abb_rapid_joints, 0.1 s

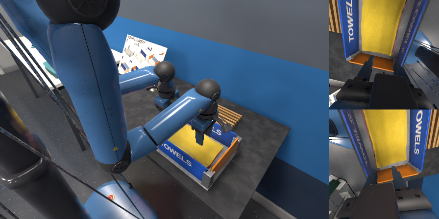R joints 15 -9 122 1 -107 -105, 383 -291 975, 11 -1 -99, 99 2 11, 43. L joints -50 13 97 -5 -106 -41, 381 -112 976, 11 -1 -99, -99 -1 -11, 58. Torso joints 805. Base. Camera -52 -515 1502, 55 54 -64, 70 -72 -1
T_ROB_R: MoveAbsJ [14.7,-8.8,122.2,1.1,-107.1,-105.4], vmax, fine, tool0;
T_ROB_R: g_MoveTo 43.3;
T_ROB_L: MoveAbsJ [-49.7,12.8,97.2,-4.6,-105.7,-40.9], vmax, fine, tool0;
T_ROB_L: g_MoveTo 58.4;
Set_torso [805.4];
Set_base [0.0,0.0,0.0];

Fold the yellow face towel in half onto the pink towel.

T_ROB_R: MoveAbsJ [15.5,-8.9,127.0,2.9,-106.0,-105.4], vmax, fine, tool0;
T_ROB_R: g_MoveTo 83.3;
T_ROB_L: MoveAbsJ [-50.8,13.1,101.5,-9.5,-106.3,-41.8], vmax, fine, tool0;
T_ROB_L: g_MoveTo 94.0;
Set_base [0.0,-0.1,0.0];
